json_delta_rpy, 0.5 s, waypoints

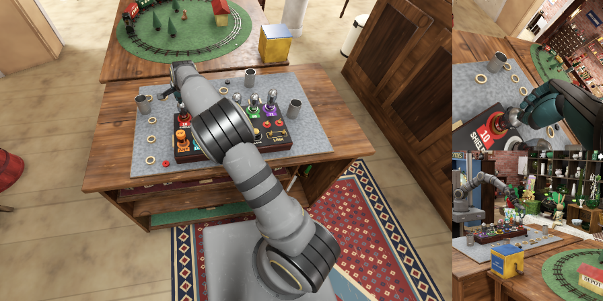R 631 227 159, 2 1 -100, 97 26 2, 6, tips 13 31 104, 17 50 105, 3 50 105. Base. Head -9 56. Camera 9 149 725, 55 -8 -83, -15 -99 0

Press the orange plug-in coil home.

{"arm": {"position": {"x": -79.0, "y": 4.6, "z": 5.3}, "rotation": {"roll": -0.4, "pitch": 0.5, "yaw": 9.5}, "grip": 0.12, "thumb": {"thumb_x": -0.1, "thumb_y": -3.5, "thumb_z": 1.7}, "index": {"index_x": 0.0, "index_y": 1.0, "index_z": 0.0}, "middle": {"middle_x": 0.0, "middle_y": -1.0, "middle_z": 0.0}}, "base": {"forward": 0.0, "left": -0.1, "turn_left": 0.0}}
